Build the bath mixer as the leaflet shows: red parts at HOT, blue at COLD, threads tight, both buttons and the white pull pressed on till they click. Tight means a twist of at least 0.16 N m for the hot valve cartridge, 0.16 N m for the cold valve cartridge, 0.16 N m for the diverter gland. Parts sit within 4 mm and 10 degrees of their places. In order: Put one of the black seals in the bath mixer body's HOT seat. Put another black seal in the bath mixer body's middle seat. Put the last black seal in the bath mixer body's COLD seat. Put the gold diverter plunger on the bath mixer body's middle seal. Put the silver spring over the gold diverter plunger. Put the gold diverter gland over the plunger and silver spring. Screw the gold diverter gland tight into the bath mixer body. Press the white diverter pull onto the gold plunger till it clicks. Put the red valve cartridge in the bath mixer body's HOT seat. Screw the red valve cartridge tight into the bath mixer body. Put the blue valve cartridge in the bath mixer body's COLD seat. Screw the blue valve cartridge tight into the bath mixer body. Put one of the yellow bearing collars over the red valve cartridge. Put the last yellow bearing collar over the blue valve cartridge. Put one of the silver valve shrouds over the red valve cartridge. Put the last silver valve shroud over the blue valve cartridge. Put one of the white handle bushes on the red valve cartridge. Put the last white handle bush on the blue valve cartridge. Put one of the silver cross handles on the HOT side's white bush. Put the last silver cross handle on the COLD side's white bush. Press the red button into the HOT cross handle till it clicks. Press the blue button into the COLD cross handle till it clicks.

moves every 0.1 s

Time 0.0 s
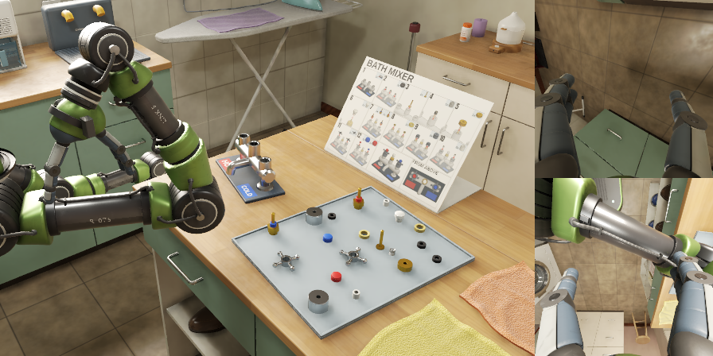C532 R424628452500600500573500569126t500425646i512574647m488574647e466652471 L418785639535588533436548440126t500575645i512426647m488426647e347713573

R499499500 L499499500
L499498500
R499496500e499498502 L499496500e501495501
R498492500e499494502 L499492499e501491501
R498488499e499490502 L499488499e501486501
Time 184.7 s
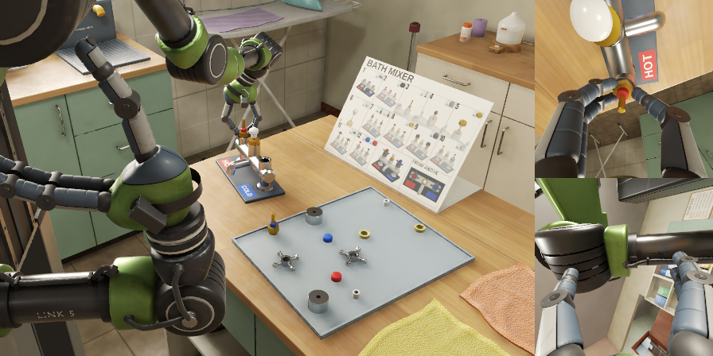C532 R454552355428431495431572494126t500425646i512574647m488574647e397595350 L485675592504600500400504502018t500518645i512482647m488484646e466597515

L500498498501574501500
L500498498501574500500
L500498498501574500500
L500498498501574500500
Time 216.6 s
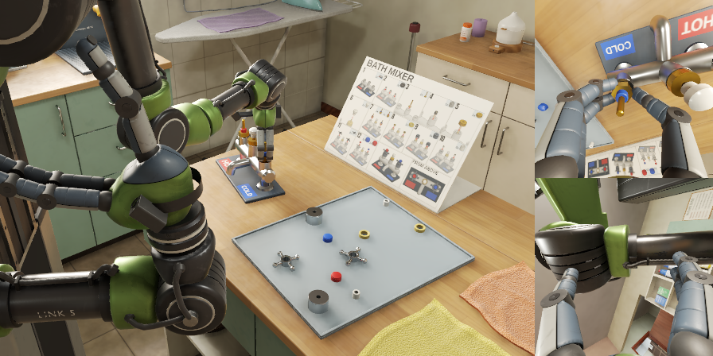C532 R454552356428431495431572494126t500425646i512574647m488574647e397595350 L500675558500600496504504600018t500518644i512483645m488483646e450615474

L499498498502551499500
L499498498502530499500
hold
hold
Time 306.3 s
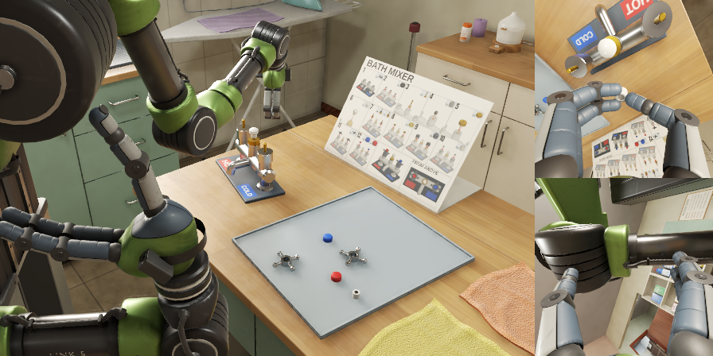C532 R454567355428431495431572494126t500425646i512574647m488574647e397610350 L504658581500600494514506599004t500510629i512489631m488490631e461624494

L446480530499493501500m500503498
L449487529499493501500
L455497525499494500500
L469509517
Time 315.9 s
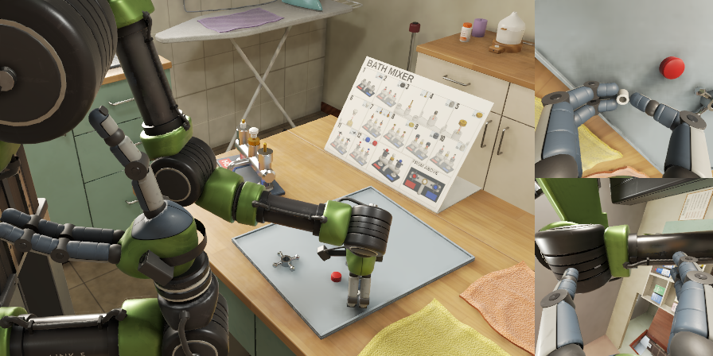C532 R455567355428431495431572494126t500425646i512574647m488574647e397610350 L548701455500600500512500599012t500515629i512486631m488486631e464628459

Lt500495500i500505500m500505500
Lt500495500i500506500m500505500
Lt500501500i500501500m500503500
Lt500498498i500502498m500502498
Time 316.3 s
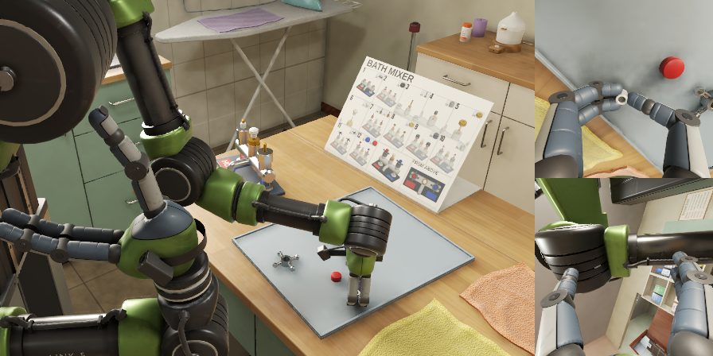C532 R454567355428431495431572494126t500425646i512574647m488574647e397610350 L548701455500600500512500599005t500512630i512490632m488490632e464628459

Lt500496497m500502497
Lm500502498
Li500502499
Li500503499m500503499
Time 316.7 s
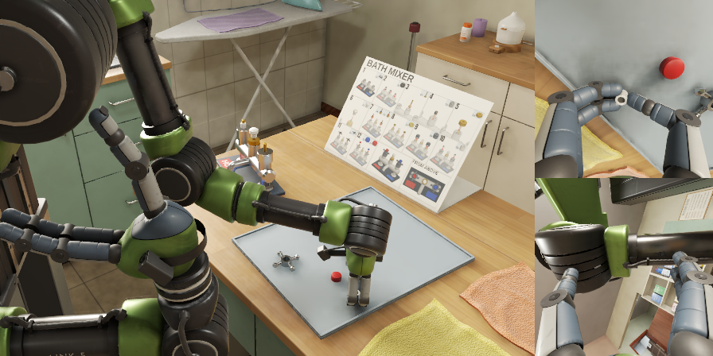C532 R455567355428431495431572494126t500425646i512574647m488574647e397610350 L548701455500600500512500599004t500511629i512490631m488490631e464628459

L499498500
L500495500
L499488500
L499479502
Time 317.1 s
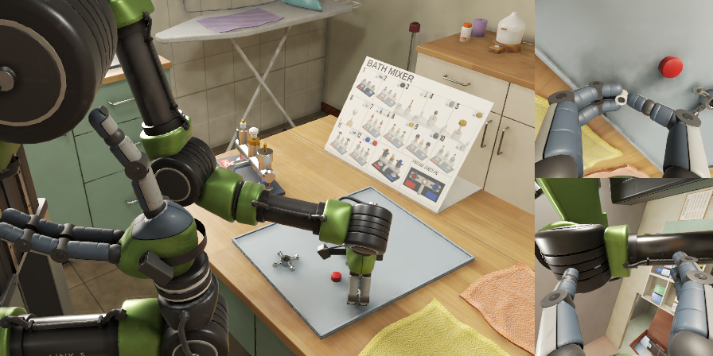C532 R455567355428431495431572494126t500425646i512574647m488574647e397610350 L548700455500600500512500599004t500511629i512490631m488490631e464628459

L496467509
L491458518
L484459533499500500500
L478466546
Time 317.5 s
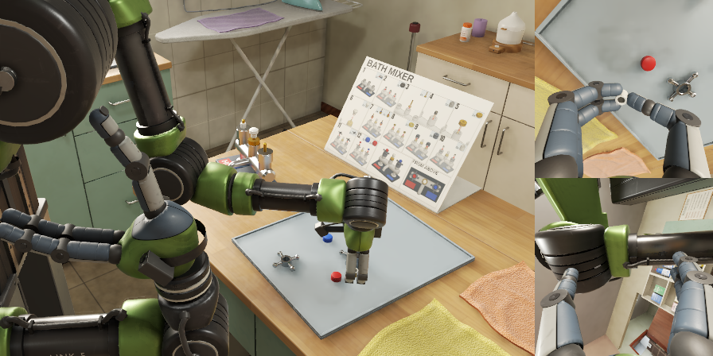C532 R455567355428431495431572494126t500425646i512574647m488574647e397610350 L546687460500600500512500599004t500511629i512490631m488490631e459629461

L475474555499500500500
L473478558499500500500
L473479559
L472480559499500501500
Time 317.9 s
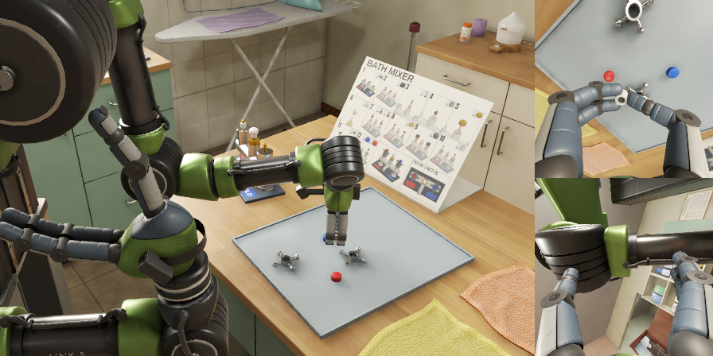C532 R454567355428431495431572494126t500425646i512574647m488574647e397610350 L537679479500600498512502599004t500511629i512490631m488490631e449630464

L473480559
L473480559
L473480559500500500500
L473479559
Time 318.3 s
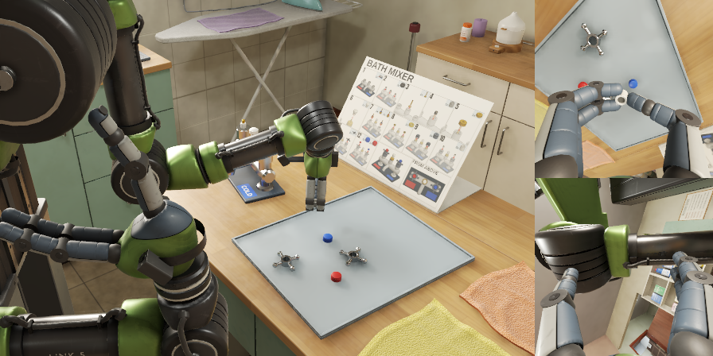C532 R454567355428431495431572494126t500425646i512574647m488574647e397610350 L528672499500600497512503599004t500511629i512490631m488490631e443631464

L473479558500500500500
L473479558500500500500
L473480559
L474480559500500500500
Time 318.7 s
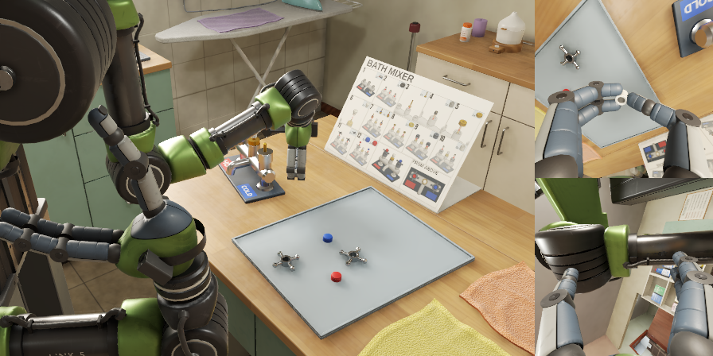C532 R454567355428431495431572494126t500425646i512574647m488574647e397610350 L518665519500600495512505599004t500511629i512490631m488490631e443631464

L474480559499500501500
L473479559
L473479559
L473481558500500500500
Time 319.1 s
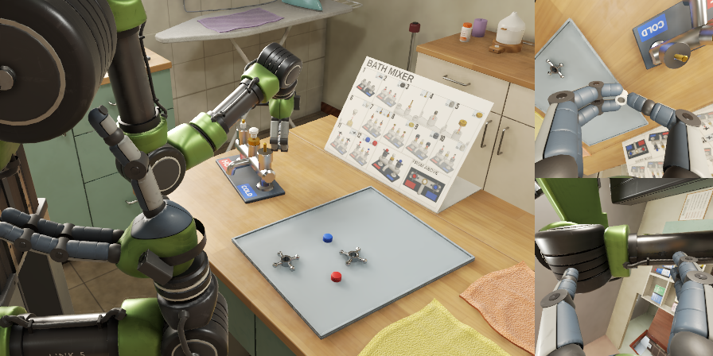C532 R454567355428431495431572494126t500425646i512574647m488574647e397610350 L509658539499600494512506599004t500511629i512490631m488490631e448630470

L474487555
L477496550500500500500
L483508535
L491517518t500498500m500504498
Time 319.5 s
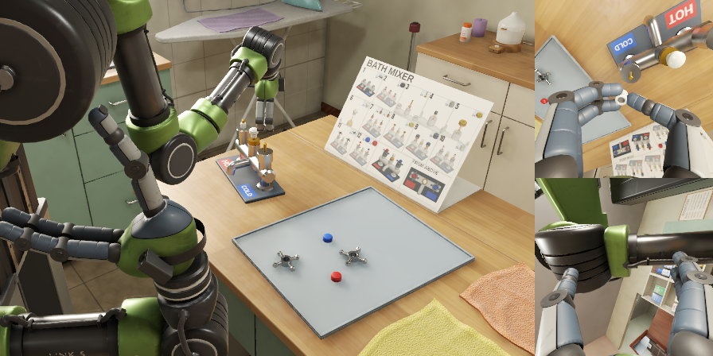C532 R454567355428431495431572494126t500425646i512574647m488574647e397610350 L501656557500600493512507599004t500511629i512490631m488490631e452629478

L496517505
L499510500
hold
hold
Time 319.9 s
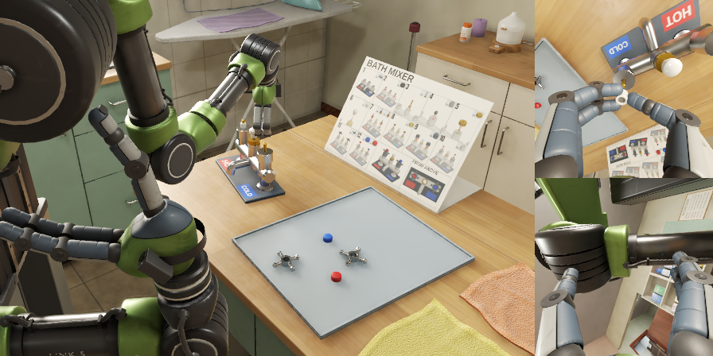C532 R454567355428431495431572494126t500425646i512574647m488574647e397610350 L500661558499600493512507599004t500512630i512490631m488490631e452629477

L500500499
hold
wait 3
L500499498
hold
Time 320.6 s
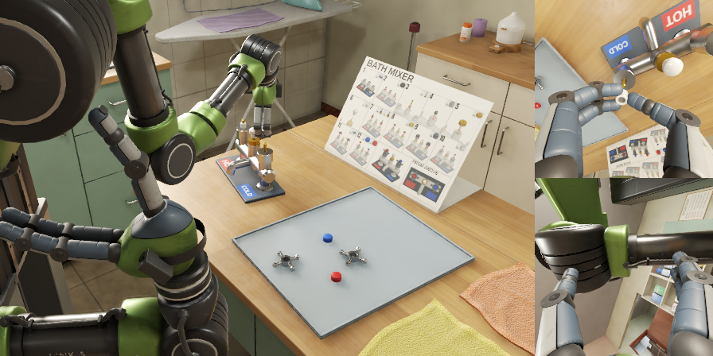C532 R454567355428431495431572494126t500425646i512574647m488574647e397610350 L501661558499600493512507599004t500512630i512490631m488490631e452629477

hold
hold
L499506499499500498500
L499512499499500497500
L499517499
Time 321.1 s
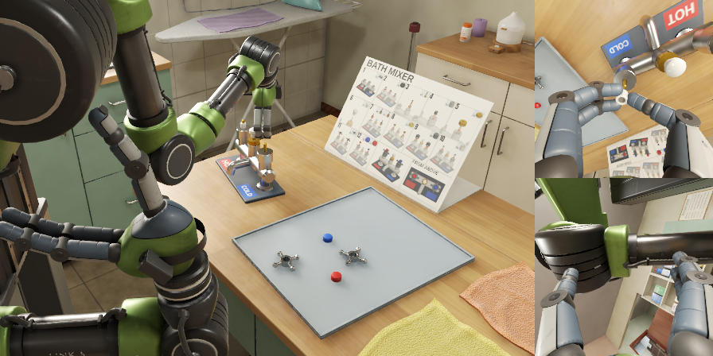C532 R454567355428431495431572494126t500425646i512574647m488574647e397610350 L501662558501600493512507599004t500512630i512490631m488490631e451630476

L499518499
L500518500
L500518500
L500517499
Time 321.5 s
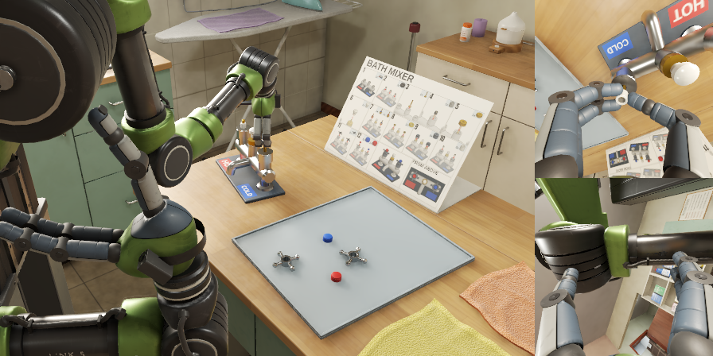C532 R454567355428431495431572494126t500425646i512574647m488574647e397610350 L501669558502600492512507599004t500512630i512490631m488490631e450630475

L499514499
hold
L499503499t500497498i500502499m500503498
hold
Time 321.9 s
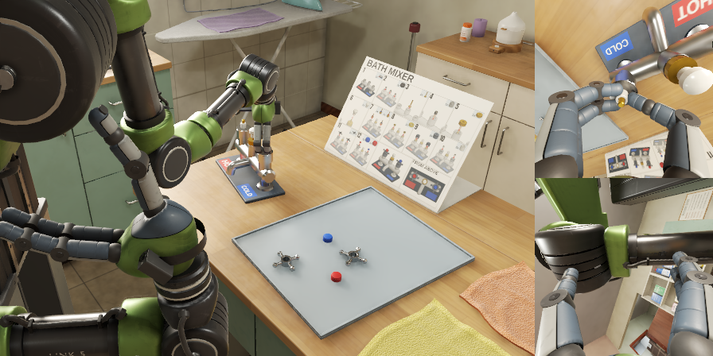C532 R454567355428431495431572494126t500425646i512574647m488574647e397610350 L501672558502600492512507599004t500512630i512490631m488490631e450630474

hold
Lt500498499i500501499m500502499
Lt500500501i500500501m500500501
Lt500502500i500498500m500498500
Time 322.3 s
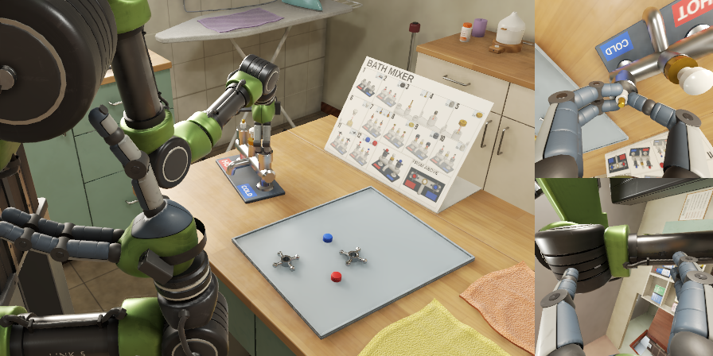C532 R454567355428431495431572494126t500425646i512574647m488574647e397610350 L501673558502600493512507599005t500512630i512490631m488490631e450630474

Lt500503500i500497500m500497500
Lt500504499i500496499m500496499
Lt500508500i500492500m500492500
Lt500515500i500485500m500485500
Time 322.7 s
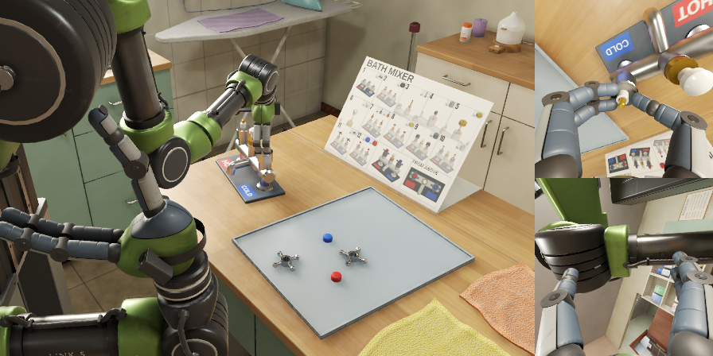C532 R454567355428431495431572494126t500425646i512574647m488574647e397610350 L500673558502600493512507599018t500519629i512484631m488483631e449630474

Lt500514500i500485500m500485500
Lt500511500i500489500
Lt500504500
hold
hold
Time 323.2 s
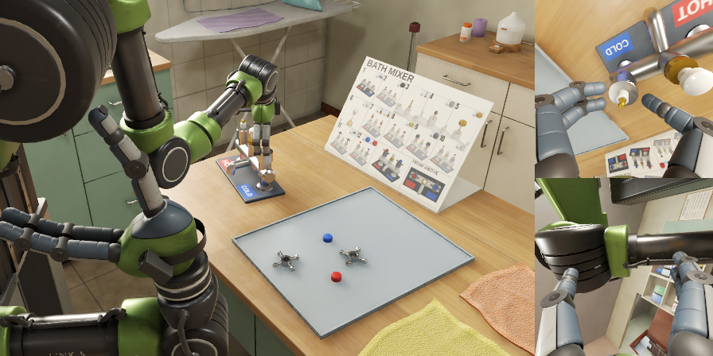C532 R454567355428431495431572494126t500425646i512574647m488574647e397610350 L500673558502600493512507599044t500531630i512470631m488470631e449630474

L500495500
L500487500
L501477494
L502468483
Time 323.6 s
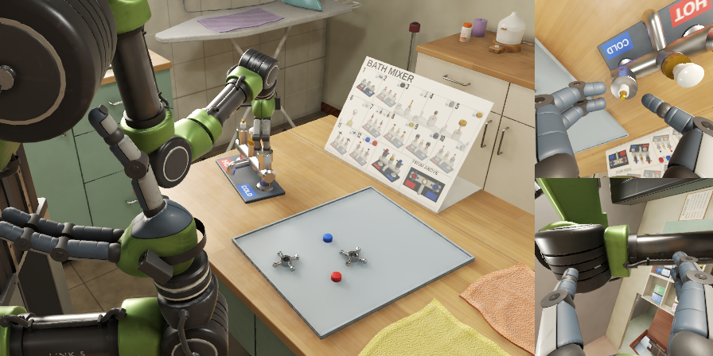C532 R454567355428431495431572494126t500425646i512574647m488574647e397610350 L501668557502600493512507599044t500531630i512470631m488470631e450630475

L504472466501501500500
L506485451501503500500
L508500441501504500500
L508509436501504500500
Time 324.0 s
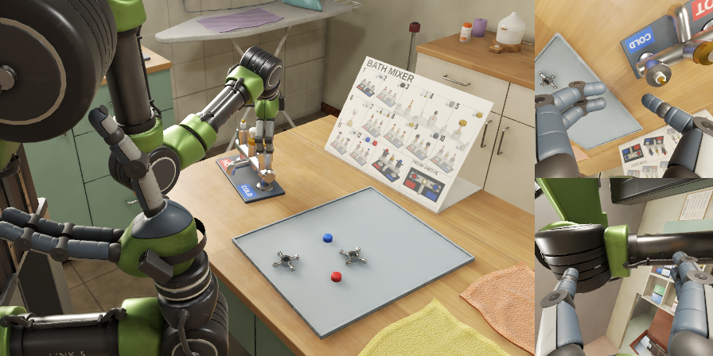C532 R454567355428431495431572494126t500425646i512574647m488574647e397610350 L503663541502600494515505599044t500531630i512470631m488470631e445631467

L509512435501504500500
L509513436502504500500
L509513437501504500500
L509513437501504500500
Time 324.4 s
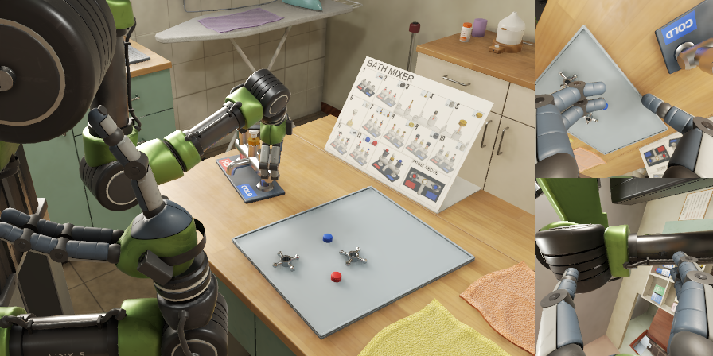C532 R454567355428431495431572494126t500425646i512574647m488574647e397610350 L507668519501600497520503598044t500531630i512470631m488470631e434630458

L509513436501504501500
L509513436501504501500
L509513436501504500500
L509513436501504500500
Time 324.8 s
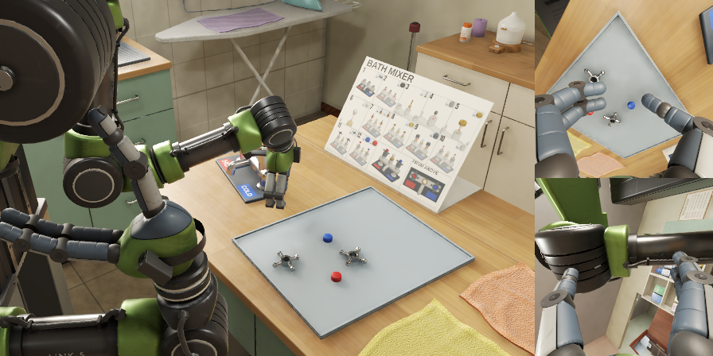C532 R454567355428431495431572494126t500425646i512574647m488574647e397610350 L510672498500600499524501597044t500531630i512470631m488470631e424628459

L508517439
L508523446500503500500
L506528459
L504529476
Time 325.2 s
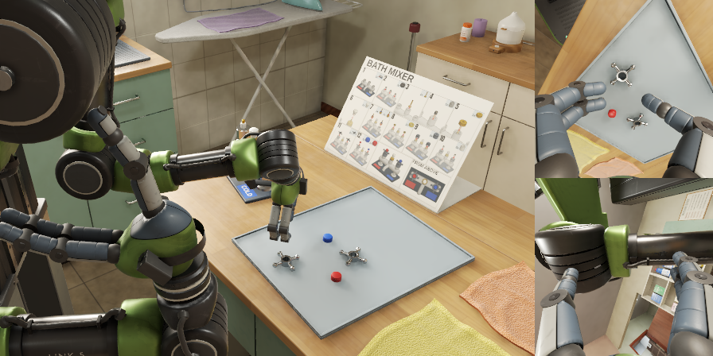C532 R454567355428431495431572494126t500425646i512574647m488574647e397610350 L512680480500600501528499596044t500531630i512470631m488470631e421628465

L502524489
L501515497
L500507499
L500502500
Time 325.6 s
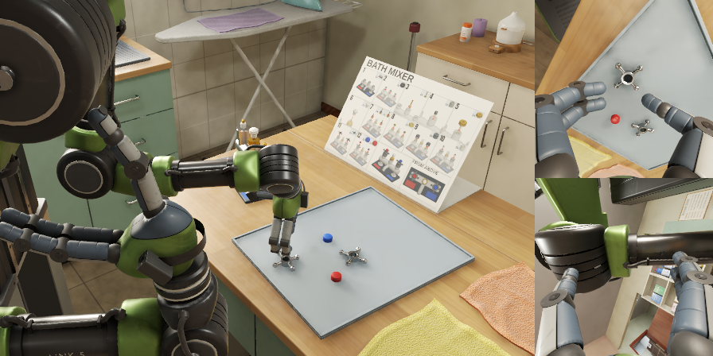C532 R454567355428431495431572494126t500425646i512574647m488574647e397610350 L513685479500600500528500596044t500531630i512470631m488470631e422628465

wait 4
L500500501
hold
hold
hold
L500509500501501500500
L499519501
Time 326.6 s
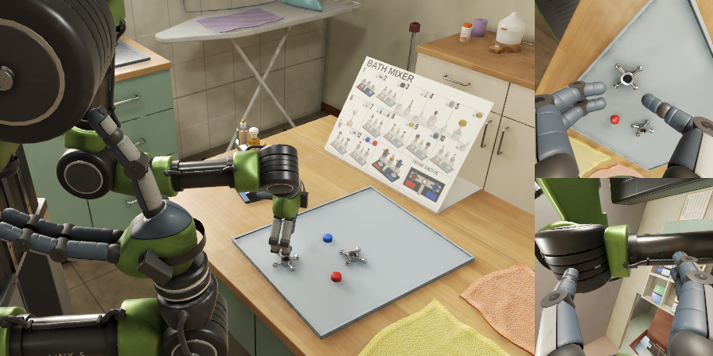C532 R454567355428431495431572494126t500425646i512574647m488574647e397610350 L513686479500600500528500596044t500531630i512470631m488470631e422628465

L499532501
L499538501
L500535500
L500527500
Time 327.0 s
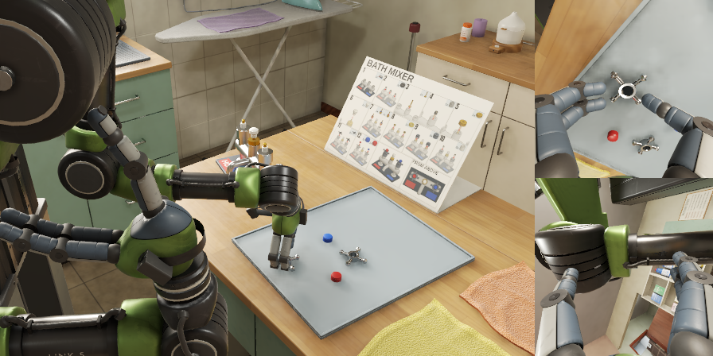C532 R454567355428431495431572494126t500425646i512574647m488574647e397610350 L512697479500600500528500596044t500531630i512470631m488470631e422628465

L500515500
hold
hold
hold
L498499500
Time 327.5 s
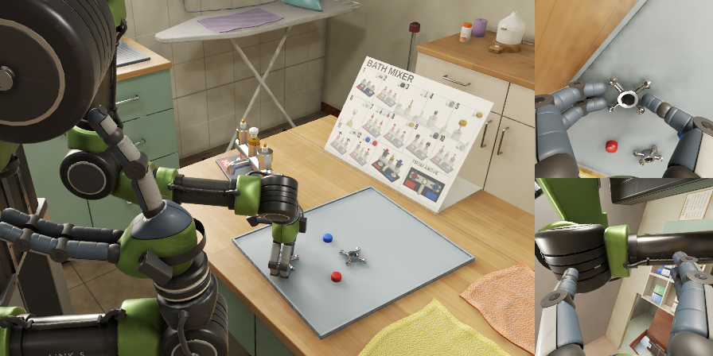C532 R454567355428431495431572494126t500425646i512574647m488574647e397610350 L512701479500600500528500596044t500531630i512470631m488470631e423628465

L497500500
hold
hold
hold
Lt500496500i500504500m500504500
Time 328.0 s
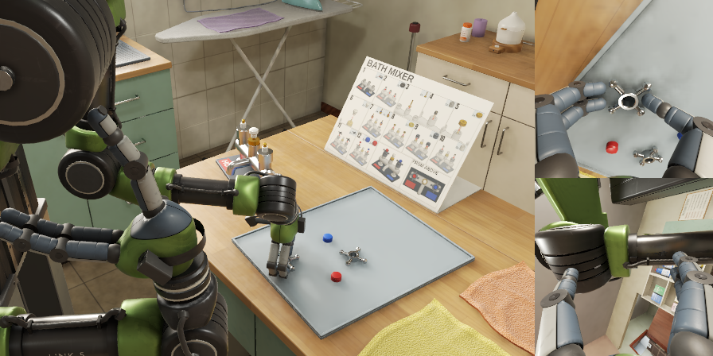C532 R454567355428431495431572494126t500425646i512574647m488574647e397610350 L512701479500600500528500596044t500531630i512470631m488470631e422628465

Lt500495500i500505500m500505500
Lt500495500i500505500m500505500
Lt500495500i500505500m500505500
Lt500495500i500505500m500505500
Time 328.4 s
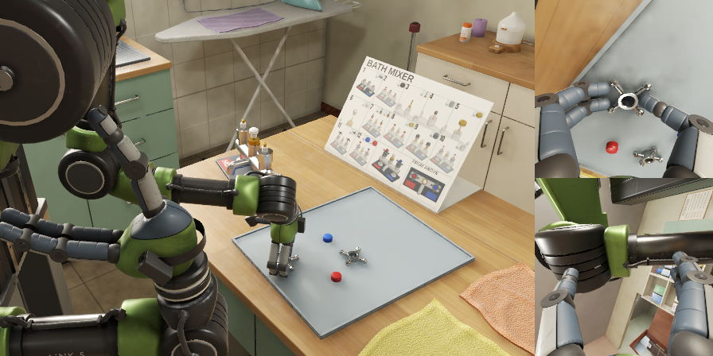C532 R454567355428431495431572494126t500425646i512574647m488574647e397610350 L512701479500600500528500596033t500526630i512475631m488476631e422628465

Lt500501500i500501500m500502500
Lt500498499i500501499m500501499
Lt500496497i500503498m500503498
Lt500493497i500504498
hold
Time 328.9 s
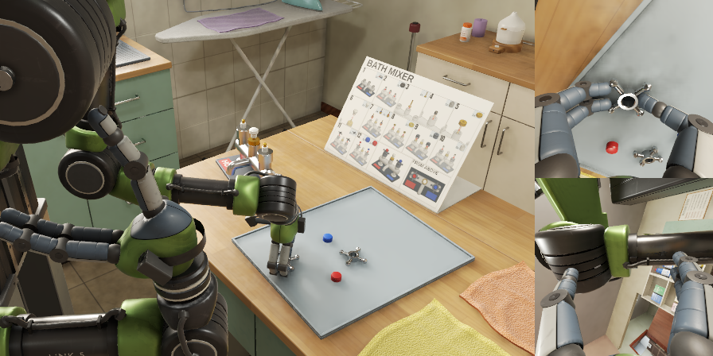C532 R454567355428431495431572494126t500425646i512574647m488574647e397610350 L512701479500600500528500596030t500524629i512477630m488477630e422628465

L500499500i500504499m500504499
hold
hold
L500497500i500505498
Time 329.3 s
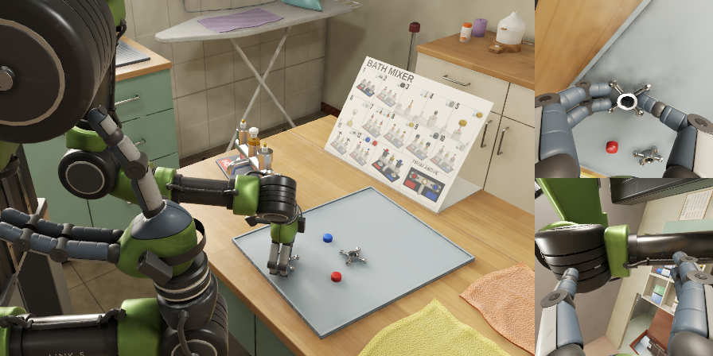C532 R454567355428431495431572494126t500425646i512574647m488574647e397610350 L512701479500600500528500596030t500524629i512476631m488477631e422628465

L500494500
L499486500
L499478502
L498467510
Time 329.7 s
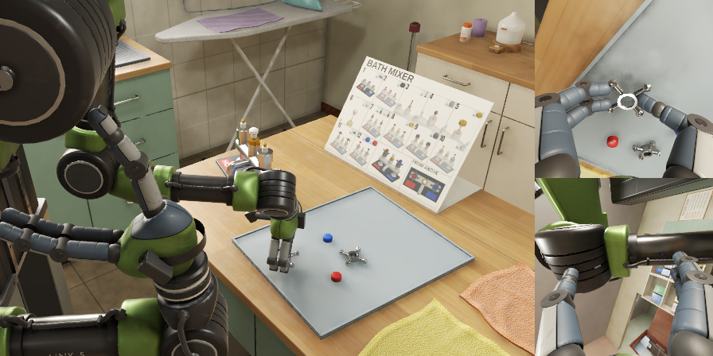C532 R454567355428431495431572494126t500425646i512574647m488574647e397610350 L512697479500600500528500596029t500524629i512477630m488477631e421628465

L496461520500497500500
L493464529500491500500
L491473536500484501500
L490479545500479501500
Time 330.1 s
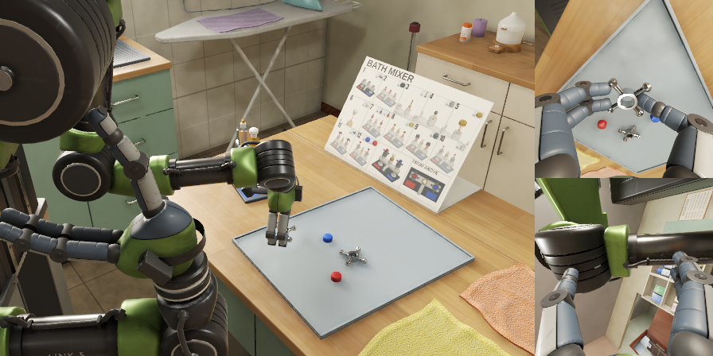C532 R454567355428431495431572494126t500425646i512574647m488574647e397610350 L510685488500600500520500598029t500524629i512477630m488477631e420628462

L489480554500476500500
L488479560500476500500
L487479562501476500500
L486479563501476501500
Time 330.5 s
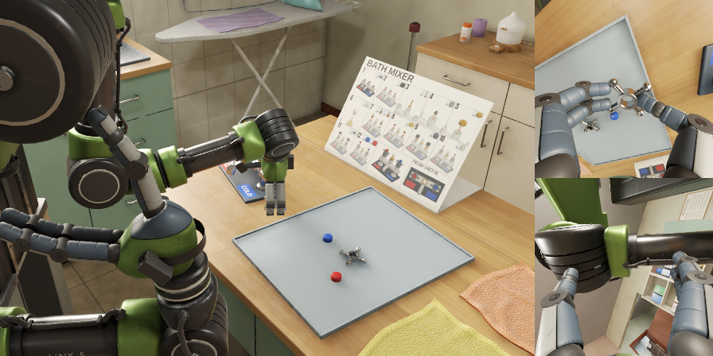C532 R454567355428431495431572494126t500425646i512574647m488574647e397610350 L506679507500600499493501600029t500524629i512477630m488477631e427629458

L486478563501476501500
L486478563501476501500
L487478563501476501500
L487479563501476501500
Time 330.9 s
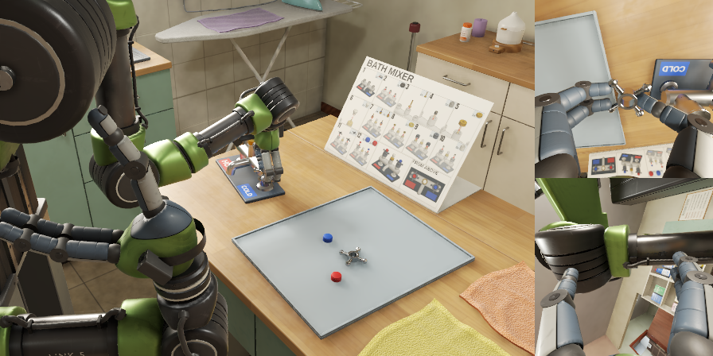C532 R454567355428431495431572494126t500425646i512574647m488574647e397610350 L501671528500600499465501594029t500524629i512477630m488477631e439630461

L487478563501476500500
L486478563501476500500
L486478563501476501500
L486478563501476501500
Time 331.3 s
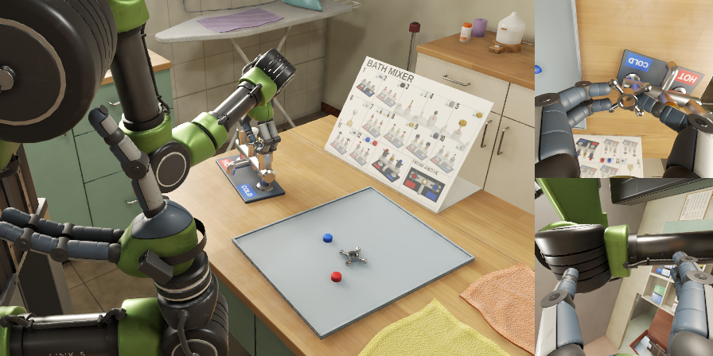C532 R454567355428431495431572494126t500425646i512574647m488574647e397610350 L496664550501600499440501580029t500524629i512477630m488478631e451630473

L487478562501476501500
L486477562501476500500
L486477562501476500500
L486478560500476500500
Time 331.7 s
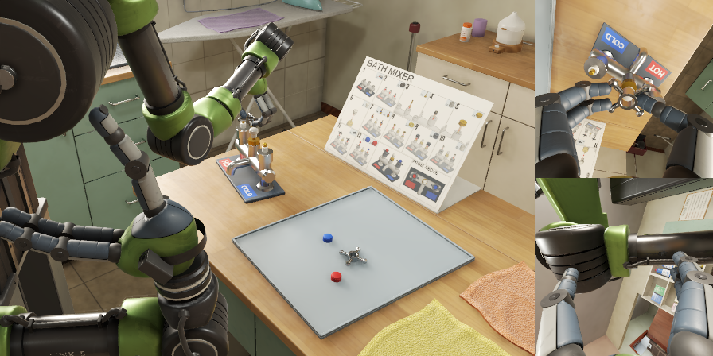C532 R454567355428431495431572494126t500425646i512574647m488574647e397610350 L491657571500600500420500560029t500524629i512477630m488478631e460625491

L487481557500477501500
L489492549500481501500
L491505538501486501500
L494518522501492500500
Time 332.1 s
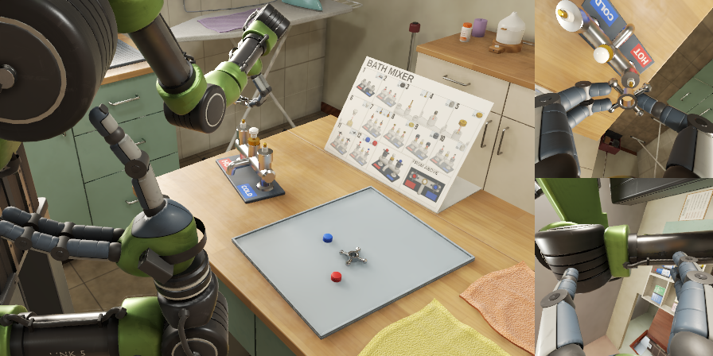C532 R454567355428431495431572494126t500425646i512574647m488574647e397610350 L487654589500600499408500539029t500524629i512477630m488478630e465617508

L497523509
L499518501
L499510499
hold
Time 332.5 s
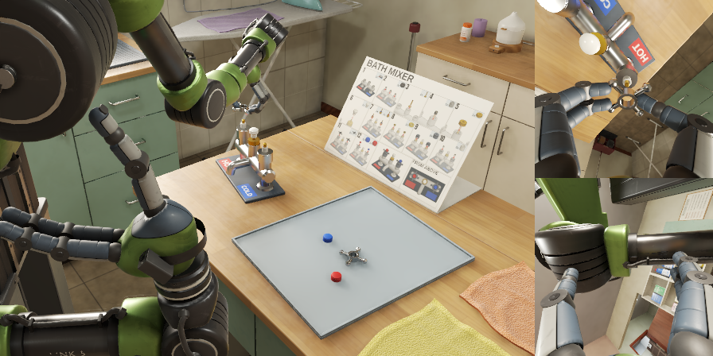C532 R454567355428431495431572494126t500425646i512574647m488574647e397610351 L487661592500600500407500536029t500524629i512477630m488478630e465616509

hold
hold
Lt500496499m500504498
hold
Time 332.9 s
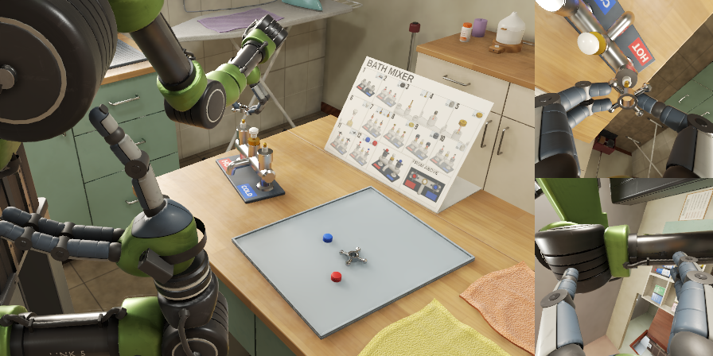C532 R454567355428431495431572494126t500425646i512574647m488574647e397610350 L487661592500600500407500536029t500524629i512477630m488478630e465616509

L500498498
L499497497
hold
L499498498
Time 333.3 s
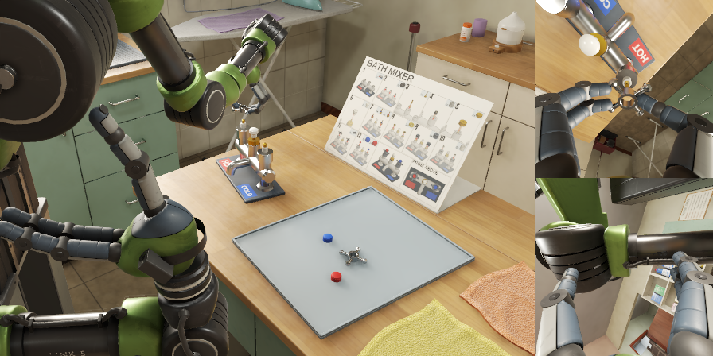C532 R454567355428431495431572494126t500425646i512574647m488574647e397610350 L487660591500600500407500536029t500524629i512477630m488478630e465617509

hold
hold
L499505499500498499500
L498512498499497499500
L498519497499497499500
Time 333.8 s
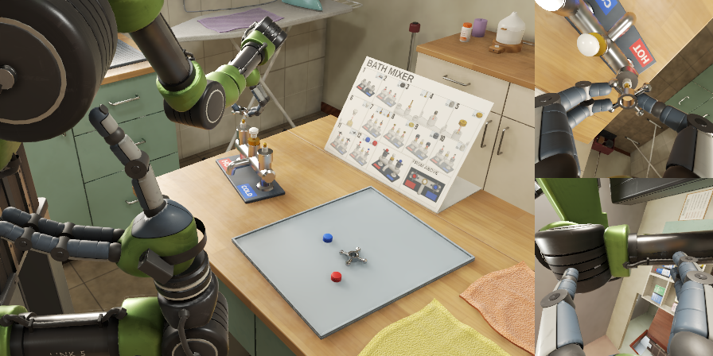C532 R454567355428431495431572494126t500425646i512574647m488574647e397610350 L486663591501600499406501534029t500524629i512477630m488478630e465617509

L498522498
L499520498
L499517498
L500513498
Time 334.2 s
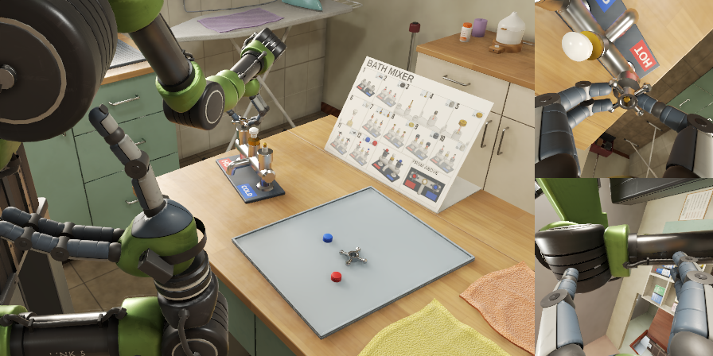C532 R454567355428431495431572494126t500425646i512574647m488574647e397610350 L486670591501600499406501533029t500524629i512477630m488478630e464617508

L499511499
hold
L499502499
hold
